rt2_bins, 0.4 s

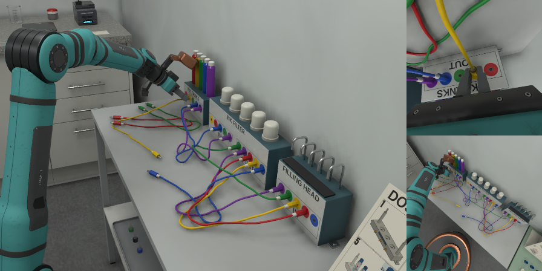R 676 581 68, 72 6 -69, -8 100 0, 13. Camera 241 -906 710, 29 84 -46, 95 -32 2

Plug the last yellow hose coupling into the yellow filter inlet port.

0 126 128 129 128 128 128 194
